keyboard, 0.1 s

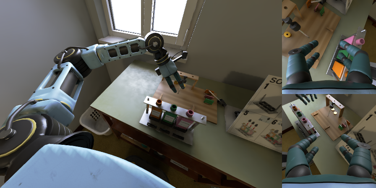R 425 257 100, -35 64 68, 89 0 46, 60, tips 19 -38 131, 19 38 131, -19 38 131, -19 -38 131. L 171 328 332, 57 80 -18, -1 -21 -98, 52, tips 19 34 131, 19 -34 131, -19 -34 131, -19 34 131. Base. Camera 508, 0 77 64, 100 0 0

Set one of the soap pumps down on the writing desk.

L> d7 f12 w13 k1 q4 l5
